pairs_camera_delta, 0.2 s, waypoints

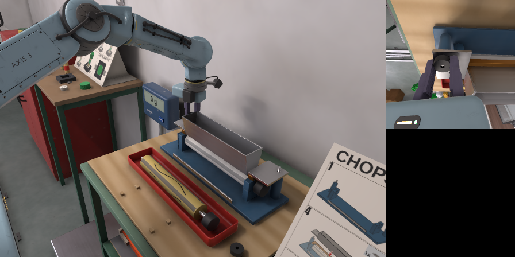R 6 -42 929, 0 87 49, 79 30 -54, 25. Base. Camera 533, 1 -87 -49

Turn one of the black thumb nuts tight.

position x=+0 y=+0 z=-1 grip=+10
